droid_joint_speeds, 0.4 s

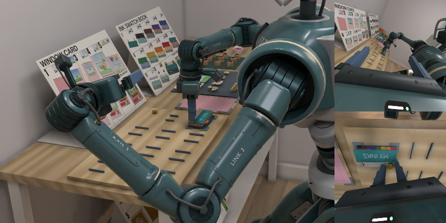R joints 77 44 -84 119 -100 92 -121, 383 -145 53, 0 0 -100, -26 97 0, 26. L joints 27 45 21 96 -48 100 -25, 390 317 311, 8 -99 -7, -94 -10 33, 110. Torso joints 331. Base. Camera -123 1216 652, 37 -85 -37, -92 -38 -5

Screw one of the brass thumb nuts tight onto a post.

[0.04, 0.01, -0.05, 0.00, 0.02, -0.04, -1.46, 0.93, 0.00, 0.00, 0.00, 0.00, 0.00, 0.00, 0.00, 0.00, 0.001, 0.000, 0.000, 0.000]
